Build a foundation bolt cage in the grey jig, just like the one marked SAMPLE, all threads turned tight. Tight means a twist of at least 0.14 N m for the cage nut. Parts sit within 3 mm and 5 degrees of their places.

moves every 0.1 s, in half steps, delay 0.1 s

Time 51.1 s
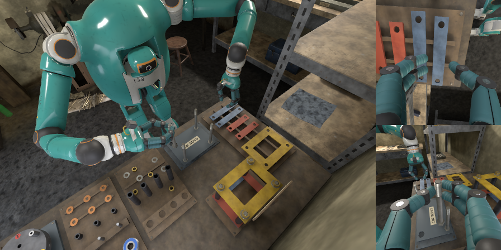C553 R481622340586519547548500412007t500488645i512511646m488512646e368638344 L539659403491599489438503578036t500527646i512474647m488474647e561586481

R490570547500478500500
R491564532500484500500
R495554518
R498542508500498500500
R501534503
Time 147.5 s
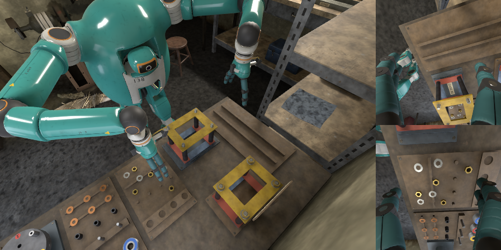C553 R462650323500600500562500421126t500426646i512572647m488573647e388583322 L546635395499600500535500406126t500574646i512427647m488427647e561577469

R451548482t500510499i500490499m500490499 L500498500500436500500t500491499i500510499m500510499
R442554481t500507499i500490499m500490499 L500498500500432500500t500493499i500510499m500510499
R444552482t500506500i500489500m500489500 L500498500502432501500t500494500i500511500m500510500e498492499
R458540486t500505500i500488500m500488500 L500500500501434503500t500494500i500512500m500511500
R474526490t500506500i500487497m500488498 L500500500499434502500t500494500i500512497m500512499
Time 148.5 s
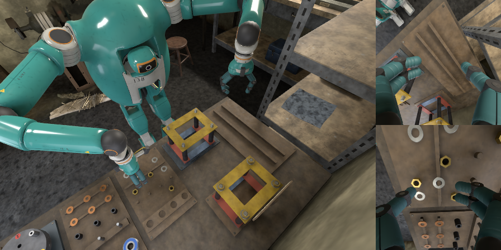C553 R445666318500600500562500421062t500453645i512533634m488533635e373588323 L546635396500600500600500503064t500547645i512467634m488466636e560575469

Rt500512487i500494499m500494499 L500500500499448502500t500490488i500506499m500509499
Rt500511490i500496500m500495500 L500498500500470500500t500489489i500506500m500505500
Rt500508494 L500500500500490500500t500491493i500503500m500504500
Rt500506498 Lt500493497
Rt500505500 L500500500t500494499
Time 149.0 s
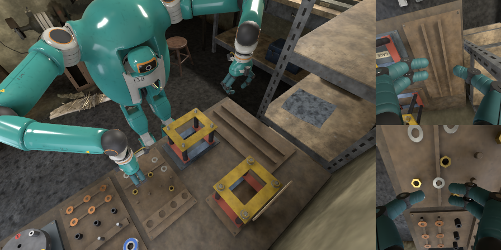C553 R445666318500600500562500421036t500470630i512523631m488523631e373588323 L546634396500600500592500539036t500531630i512477631m488477631e560575469

Rt500496502i500499500 Lt500495500
R500502500t500503500 Lt500495499i500501499m500501499
R501514498 Lt500497500m500501500
R501528498 Lt500499499i500502499m500502499
R500534500 Lt500501500i500500501m500500501
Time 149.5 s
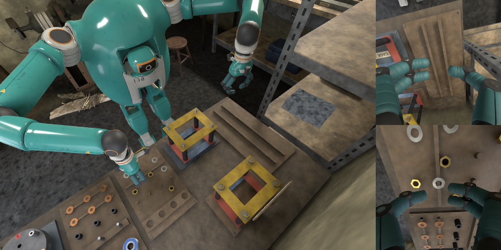C553 R445667318500600500562500421031t500474630i512522631m488522631e374589323 L546634396500600500592500539027t500523629i512478630m488479630e560575469

R500532500 Lt500500501i500500501m500499500
R500528500 Li500499500
R500524500 Lt500499500
hold
R500504500
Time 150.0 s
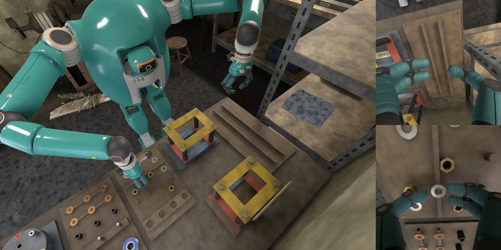C553 R445675318500600500562500421029t500476630i512522631m488522631e375594323 L546634396500600500592500539027t500523630i512478631m488478630e560575469

R500500500t500503500i500496500m500495500
Rt500504500i500495500
Rt500504500i500495500m500495500
Rt500504500i500495500m500495500
Ri500495500m500495500
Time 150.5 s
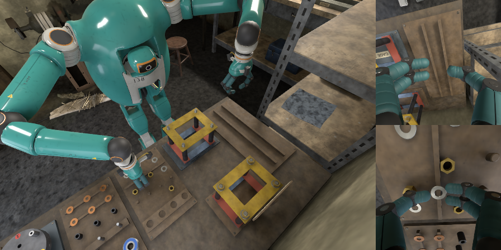C553 R445676318500600500562500421021t500480630i512518631m488518631e375594323 L546634396500600500592500539027t500523629i512478630m488478630e560575469

Rt500503500i500495500m500495500
Rt500499499i500499499m500499499
Rt500502498i500499499m500499499
Ri500499498m500499498
Ri500498499m500498499
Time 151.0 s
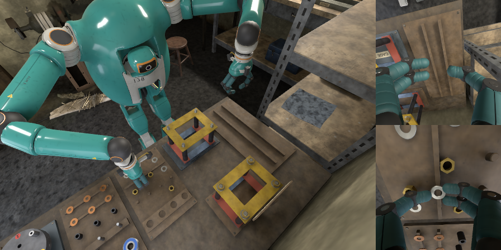C553 R445676318500600500562500421016t500481630i512515631m488514631e375594323 L546634396500600500592500539027t500523629i512478630m488478630e560575469

Rt500503498
Rt500504498i500497499m500497499
hold
R500498500
R500488500
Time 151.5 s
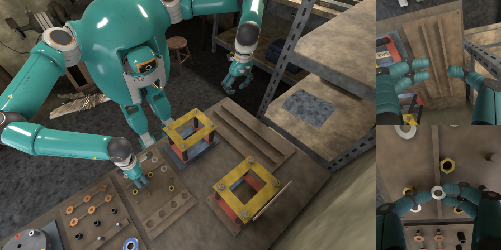C553 R445676318500600500562500421016t500481630i512515630m488514630e375594323 L546634396500600500592500539027t500523629i512478630m488478630e560575469

R503478502
R514466508e509480496
R526456515e519478495
R542442523e533478493
R556428531e545476493 Le500492500
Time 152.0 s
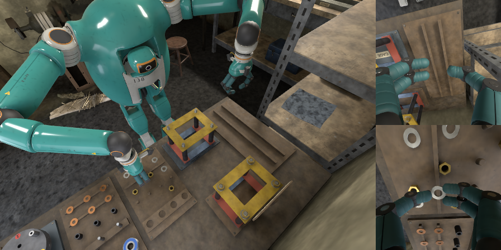C553 R448669319500600500562500421016t500481630i512514630m488514630e376590323 L546635396500600500592500539027t500523629i512478630m488478630e561575469

R562420532e553472495
R563418535
R565420536
R566426537
R576442540
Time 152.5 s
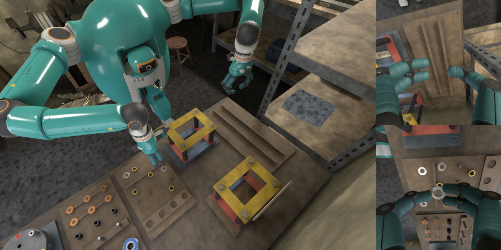C553 R465648328500600500562500421016t500481630i512514630m488514630e391583322 L546634396500600500592500539027t500523629i512478630m488478630e560574469

R587462546
R592484549
R593498552e596498529
R594504553e597498536
R595504551e595502544
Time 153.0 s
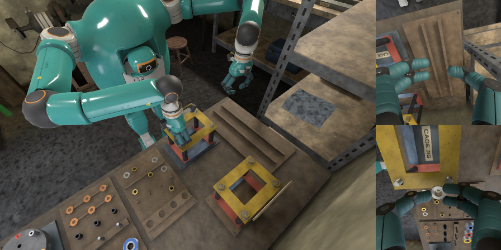C553 R488639341499600500562500421016t500481630i512514630m488514630e415580327 L546635396500600500592500539027t500523629i512478630m488478630e560574469

R592506549e590504548
R582504546t500505498
R563504535
R543500522t500504498
R519500511
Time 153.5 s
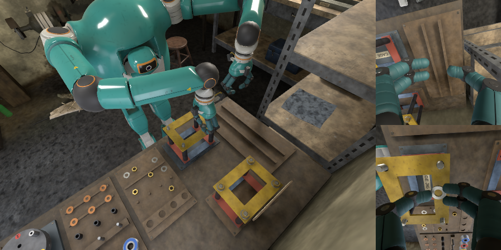C553 R511640353499600500562500421016t500481630i512514630m488514630e438581339 L546635396500600500592500539027t500523629i512478630m488478630e561574469

hold
R500500500
hold
R502502501
R510504506
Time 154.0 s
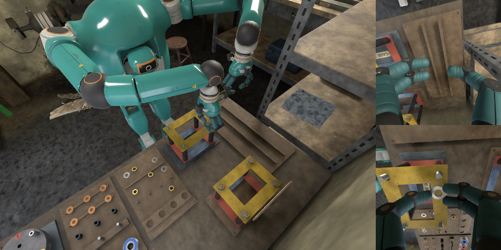C553 R514640355500600500562500421016t500481630i512514630m488514630e440581341 L546634396500600500592500539027t500523629i512478630m488478630e561574469

R518508512
R523510515
R523510515
R511510509
R502512501
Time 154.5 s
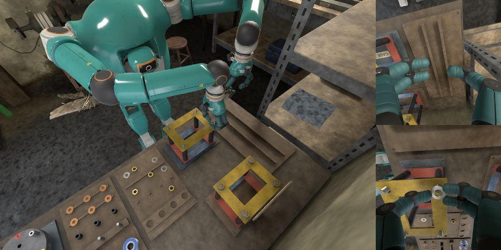C553 R519642358500600500562500421016t500481630i512514630m488514630e445582346 L546634396500600500592500539027t500523629i512478630m488478630e561574469

R497514498
R498514499m500498500
R500514500t500501499i500499500m500499500
R502514501t500499500i500501500m500501500
Rt500498500i500502500m500502500
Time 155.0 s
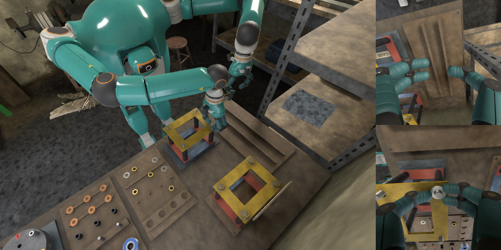C553 R519646358500600500562500421016t500481630i512515631m488514631e445584346 L546634396500600500592500539027t500523629i512478630m488478630e561574469

R500502500t500496500i500504500m500504500
Rt500494500i500506500m500507500
Rt500496500i500506500
Rm500505500
Rt500501500
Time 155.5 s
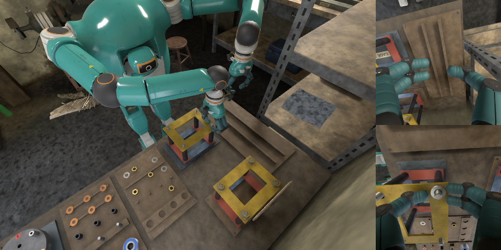C553 R519647358500600500562500421028t500476630i512521631m488521631e445585346 L546634396500600500592500539027t500523629i512478630m488478630e561574469

R500498500t500501500m500501500
R500484500
R497468498500498500500
R474462493500482500500
R448464482500464500500e453476460
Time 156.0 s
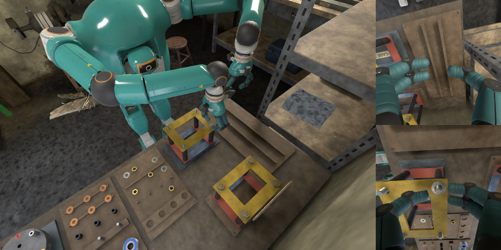C553 R518642358500600500564500423029t500477630i512522631m488522631e445583345 L546634396500600500592500539027t500523629i512478630m488478630e561574469

R425478474500448500500e432482446
R409492470502438501500e419494441
R403504469501434503500e412504444
R405500470500432500500e412498453
R405500470500432500500
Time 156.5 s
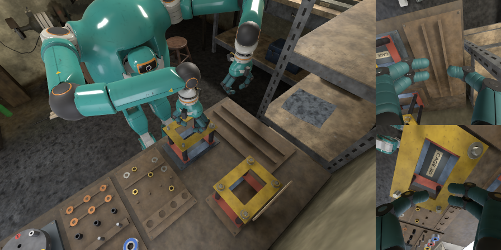C553 R495638350501600500594499467029t500477630i512522631m488522631e426580331 L546635395500600500592500539027t500523629i512478630m488478630e561574469

R405502470501432503500
R405502470501432503500
R407506469501434503500
R413524472499440502500
R424544476500448500500
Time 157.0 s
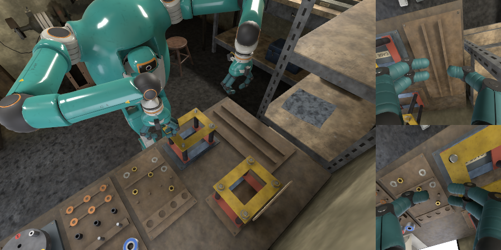C553 R469640342500600500596500529029t500477630i512522631m488522631e400580323 L546634395500600500592500539027t500523629i512478630m488478630e560574469

R448570482500468500500
R472588489e477536501
R485592494e492538502
R490584497
R492564498
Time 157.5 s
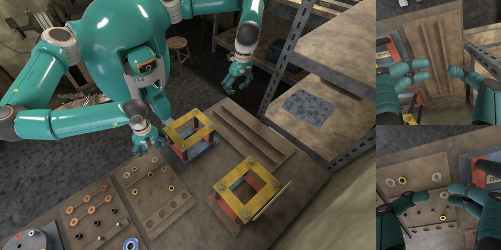C553 R458660339500600500588500547029t500477630i512522631m488522631e387588322 L546634396500600500592500539027t500523629i512478630m488478630e560574469

R494540499
R498518499500500500500
hold
R500500500
hold
R500502500
R500514500
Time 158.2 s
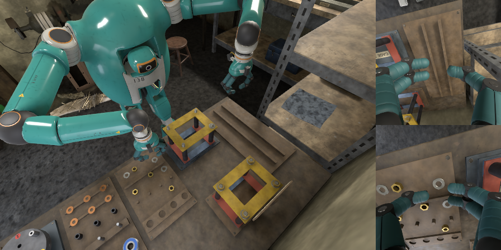C553 R457668338500600500588500547029t500477630i512522631m488522631e386593322 L546634396500600500592500539027t500523629i512478630m488478630e560574469

R501528498
R501534498
R501532498
R500528500
R500524500
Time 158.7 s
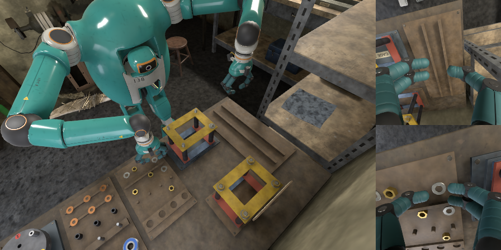C553 R457675338500600500588500547029t500477630i512522631m488522631e387597323 L546635395500600500592500539027t500523629i512478630m488478630e560574469

R500514500
hold
Rt500504500i500496500m500496500
Rt500505500i500495500m500495500
Ri500495500m500495500
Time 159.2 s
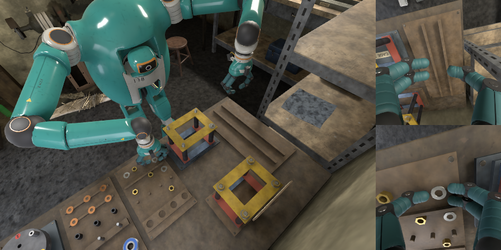C553 R457678338500600500588500547027t500477630i512522630m488522631e387599323 L546634396500600500592500539027t500523629i512478630m488478630e560574469

Rt500503500i500495500m500495500
Rt500502500i500495500m500495500
Rt500503500i500495500m500495500
Rt500499500i500499500m500499500
Rt500501498i500499498m500498498
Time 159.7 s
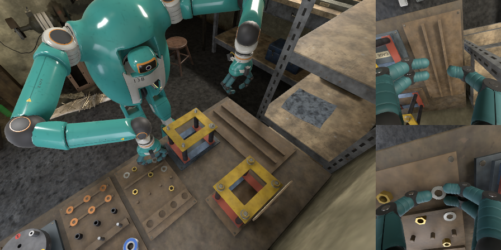C553 R458678338500600500588500547017t500481630i512515631m488516631e387599323 L546634396500600500592500539027t500523629i512478630m488478630e560574469

Rt500504497i500497497m500497497
Ri500497498
Rt500505498i500496499m500496499
hold
hold
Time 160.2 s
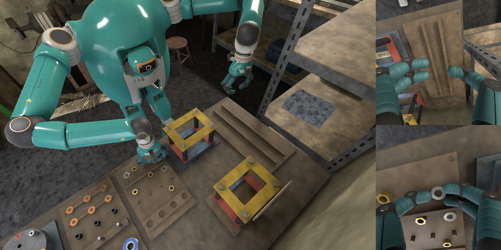C553 R457678338500600500588500547017t500481629i512515630m488516631e387599323 L546634396500600500592500539027t500523629i512478630m488478630e560574469

R500490500m500495498
R500478500
R502464501
R503450504
R507428504
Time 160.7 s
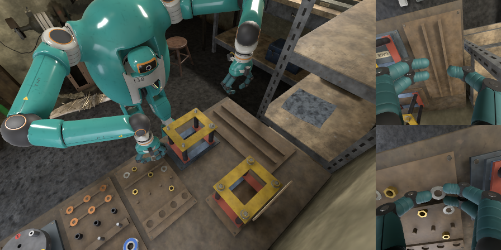C553 R458672338500600500588500547017t500481630i512515631m488515631e387597323 L546634396500600500592500539027t500523629i512478630m488478630e560574469

R509410505
R510400508e506442497
R513398510
R528406520
R543426533
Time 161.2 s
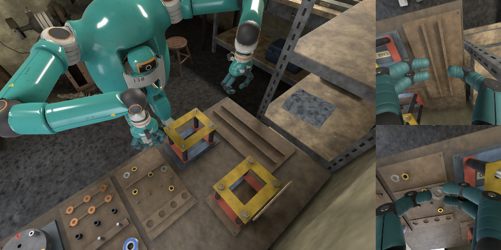C553 R461646340500600500588500547017t500481630i512515631m488515631e388584322 L546634396500600500592500539027t500523629i512478630m488478630e560574469

R565456548
R581484557
R585500561
R585504561
R585504561e598500534
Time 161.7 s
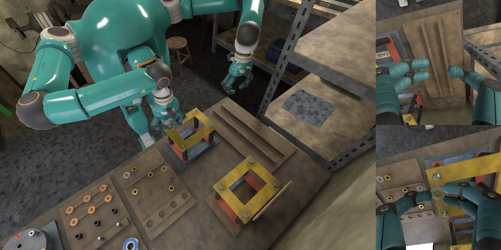C553 R480639355500600500588500547017t500481630i512515631m488515631e409581325 L546635396500600500592500539027t500523629i512478630m488478630e560574469

R585506561e594498541
R581504559
R574502555
R556504543
R535502527
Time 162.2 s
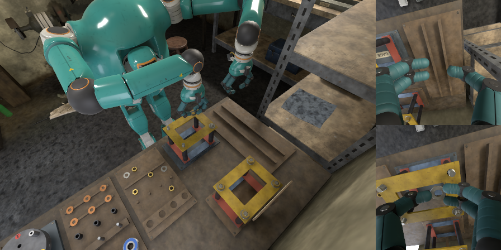C553 R502640370500600500588500547017t500481630i512515631m488515631e434581336 L546634396500600500592500539027t500523629i512478630m488478630e560574469

R516500511
R505500503
hold
hold
R492506514
R487510527
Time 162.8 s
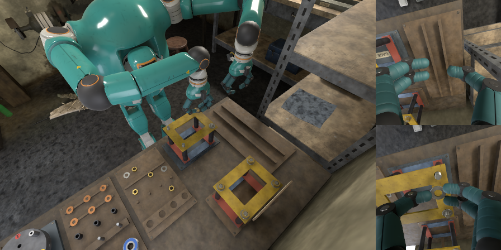C553 R506640373500600500588500547017t500481630i512515631m488515631e439582340 L546634396500600500592500539027t500523629i512478630m488478630e560574469

R487514527
R491514516
R497516505
R500516500t500504498m500497498
R500516500t500501499i500499499m500499499
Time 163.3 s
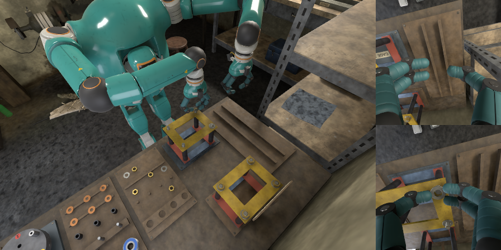C553 R503643378500600500588500547017t500481630i512515631m488515631e439584340 L546634396500600500592500539027t500523629i512478630m488478630e560574469

R500516500t500499500i500501500m500501500
R500510500t500498500i500502500m500502500
Rt500496500i500504500m500504500
Rt500495500i500507500m500507500
Rt500497500
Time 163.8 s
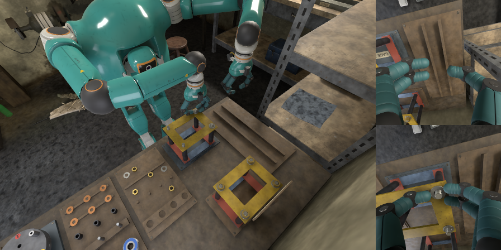C553 R503647378500600500588500547021t500479629i512517631m488517631e439586340 L546634396500600500592500539027t500523629i512478630m488478630e560574469

hold
Rm500501500
R500498500
R500484500
R497468498500496500500
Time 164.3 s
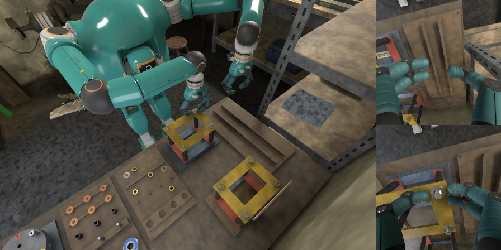C553 R503646378500600500588500547029t500476629i512522631m488523631e439586340 L546634396500600500592500539027t500523629i512478630m488478630e560574469

R478460483500478500500
R453464465500456500500e453474465
R433480447500438500500
R422494438501426503500
R419500436501420503500
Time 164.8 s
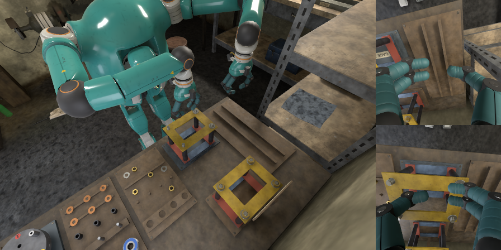C553 R492638369501600500565500576030t500476629i512522631m488523631e429580333 L546635396500600500592500539027t500523629i512478630m488478630e560574469

R419502436500420500500
R418502438500420500500
R418504438499420502500
R419508436499422502500e402492482
R420518437499430502500
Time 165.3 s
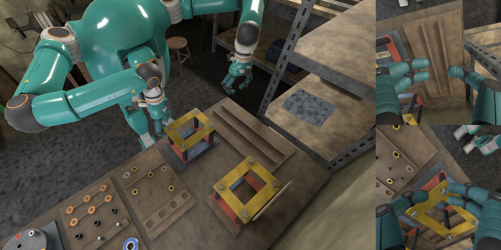C553 R469639352500600500495500600030t500476629i512522631m488523631e403581323 L546634396500600500592500539027t500523629i512478630m488478630e560574469

R425532442500456500500
R428548444
R432556446
R435560448499500502500
R434562450
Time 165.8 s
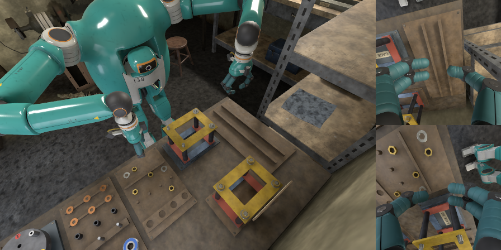C553 R449650336500600500469500595030t500476629i512522631m488523631e378583322 L546634396500600500592500539027t500523629i512478630m488478630e560574469

R434562450
R439558452
R446552456e456502512
R458538468e470498508
R474524481
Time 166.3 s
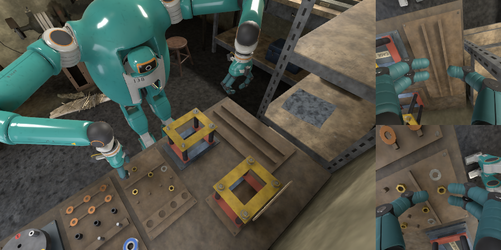C553 R433666323500600500469500595030t500476629i512522631m488523631e362586326 L546634395500600500592500539027t500523629i512478630m488478630e560574469

R489512491
hold
hold
hold
R502514501
R504530500
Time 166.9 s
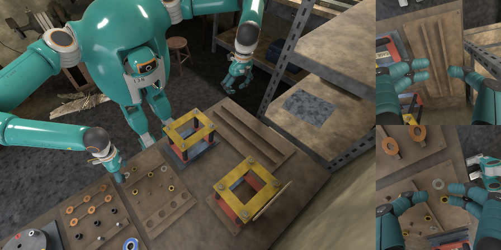C553 R430668322500600500469500595030t500476629i512522631m488523631e360586326 L546634396500600500592500539027t500523629i512478630m488478630e561574469

R504536500
R502534501
R502528501
R502524501
R500514500
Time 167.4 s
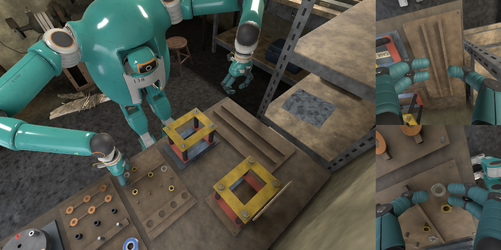C553 R431676322500600500469500595030t500476629i512522631m488523631e362591326 L546634396500600500592500539027t500523629i512478630m488478630e561574469

hold
Rt500506501i500495500m500495500
hold
Ri500495500m500495500
Rt500503500i500495500m500495500
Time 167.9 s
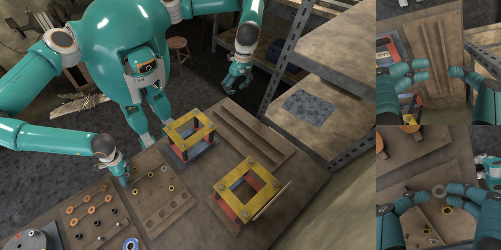C553 R431677321500600499469501595022t500480629i512519631m488519631e362591326 L546635396500600500592500539027t500523629i512478630m488478630e561574469

Rt500502500i500495500m500495500
Rt500502500i500495500m500495500
Rt500499499i500499499m500499499
Rt500501498i500498498m500498498
Rt500504497i500497498m500497498
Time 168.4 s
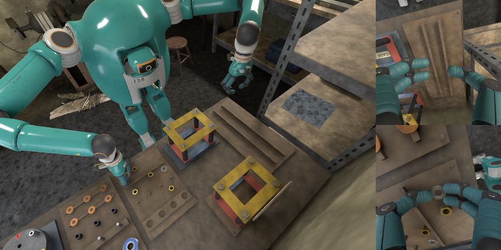C553 R431678322500600500469500595017t500482629i512515631m488515631e362592326 L546634396500600500592500539027t500523629i512478630m488478630e561574469

hold
Rt500505498i500496499m500496499
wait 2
R500490500
R503478499
R517466503
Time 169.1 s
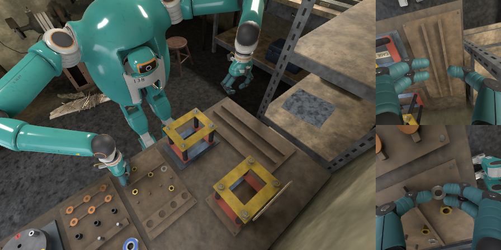C553 R431677322500600500469500595016t500482629i512515631m488515631e362591326 L546635395500600500592500539027t500523629i512478630m488478630e561574469

R535460511
R555448517
R570436518
R579430519
R581430520e570480489
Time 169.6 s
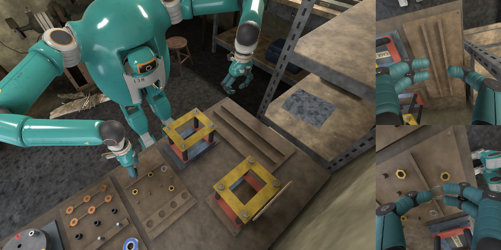C553 R445662325500600500469500595016t500482629i512515631m488515631e370589324 L546634396500600500592500539027t500523629i512478630m488478630e561574469

R580430522e573476493
R578430521
R580434522
R586438523
R594456525
